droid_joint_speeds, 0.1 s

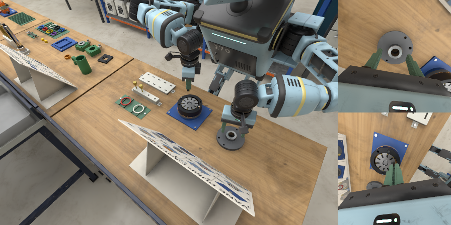R joints 145 18 -100 104 -69 83 -39, 442 -27 957, 0 -1 -100, -85 -53 0, 3. L joints 130 48 -98 112 -86 86 -98, 487 224 878, 1 0 -100, 33 -94 0, 66. Torso joints 342. Base. Camera 939 324 1522, -45 -44 -77, -64 77 -7

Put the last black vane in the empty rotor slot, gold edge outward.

[-0.17, -0.37, -0.01, -0.31, -0.15, -0.06, -0.18, 1.00, 0.00, -0.02, 0.00, -0.01, 0.00, 0.01, 0.02, 0.40, 0.001, 0.000, 0.000, 0.00]
